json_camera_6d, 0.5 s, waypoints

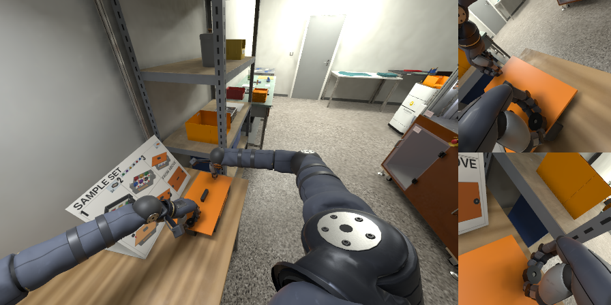R -77 115 799, 0 81 59, -19 -58 79, 24, tips 15 27 124, 24 66 125, 6 67 125, -9 41 58, -21 40 53. L -149 268 588, -1 81 58, -59 47 -66, 25, tips 14 -28 124, 23 -67 125, 6 -68 125, -10 -40 59, -21 -41 53. Base. Head -41 36. Camera 636, 0 -81 -59
{"right": {"position": [-0.077, 0.115, 0.799], "rotation": [-0.981, 0.111, -0.159, -0.193, -0.577, 0.794], "gripper": 0.024, "thumb": [0.015, 0.027, 0.124], "index": [0.024, 0.066, 0.125], "middle": [0.006, 0.067, 0.125], "ring": [-0.009, 0.041, 0.058], "little": [-0.021, 0.040, 0.053]}, "left": {"position": [-0.149, 0.268, 0.588], "rotation": [0.805, 0.350, -0.478, -0.593, 0.467, -0.656], "gripper": 0.025, "thumb": [0.014, -0.028, 0.124], "index": [0.023, -0.067, 0.125], "middle": [0.006, -0.068, 0.125], "ring": [-0.010, -0.040, 0.059], "little": [-0.021, -0.041, 0.053]}, "base": [0.000, 0.000, 0.000], "head": [-0.707, 0.630]}

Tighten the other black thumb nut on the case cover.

{"right": {"position": [-0.076, 0.115, 0.798], "rotation": [-0.843, -0.319, 0.434, 0.539, -0.498, 0.680], "gripper": 0.010, "thumb": [0.017, 0.040, 0.121], "index": [0.023, 0.059, 0.123], "middle": [0.006, 0.060, 0.122], "ring": [-0.010, 0.041, 0.057], "little": [-0.021, 0.041, 0.051]}, "left": {"position": [-0.148, 0.268, 0.586], "rotation": [0.170, 0.577, -0.799, -0.986, 0.099, -0.138], "gripper": 0.010, "thumb": [0.015, -0.039, 0.121], "index": [0.023, -0.063, 0.124], "middle": [0.006, -0.061, 0.122], "ring": [-0.010, -0.041, 0.057], "little": [-0.021, -0.042, 0.051]}, "base": [0.000, 0.000, -0.001], "head": [-0.707, 0.630]}
